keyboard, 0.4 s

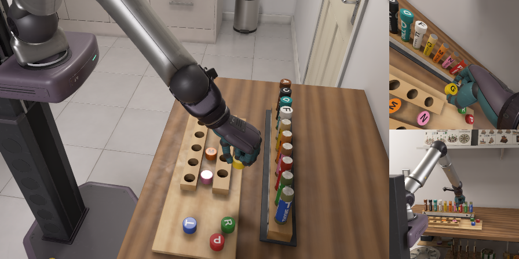R 102 570 552, 0 100 0, 98 0 -19, 16, tips 15 24 124, 15 67 126, 7 44 69, -10 41 61, -22 40 55. Base. Camera 685, 0 65 76, 100 1 0

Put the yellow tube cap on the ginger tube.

> d58 r50 w50 x15
